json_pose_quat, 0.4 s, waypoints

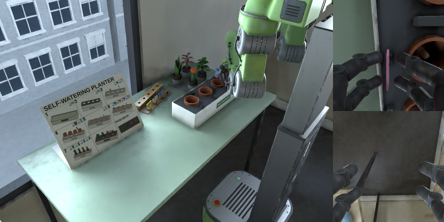R 249 -569 1000, -1 -1 -100, 100 0 -1, 77, tips 18 -46 147, 18 47 147, -18 47 147, -18 -47 147. L 329 -122 933, -3 0 -100, 100 -6 -3, 15, tips 19 15 146, 18 -16 146, -18 -16 146, -18 16 146. Base. Camera -309 1069 1744, 54 -58 -61, -73 -68 0
{"right": {"position": [0.249, -0.569, 1.000], "rotation": [0.000, 0.708, 0.706, -0.004], "gripper": 0.077, "thumb": [0.018, -0.046, 0.147], "index": [0.018, 0.047, 0.147], "middle": [-0.018, 0.047, 0.147], "ring": [-0.018, -0.047, 0.147]}, "left": {"position": [0.329, -0.122, 0.933], "rotation": [0.009, -0.729, -0.684, 0.010], "gripper": 0.015, "thumb": [0.019, 0.015, 0.146], "index": [0.018, -0.016, 0.146], "middle": [-0.018, -0.016, 0.146], "ring": [-0.018, 0.016, 0.146]}, "base": [0.000, 0.000, 0.000]}

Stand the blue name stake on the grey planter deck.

{"right": {"thumb": [0.018, -0.047, 0.147], "ring": [-0.018, -0.046, 0.147]}, "left": {"position": [0.334, -0.118, 0.956], "rotation": [0.009, -0.727, -0.686, 0.010], "gripper": 0.016, "thumb": [0.019, 0.016, 0.146]}}
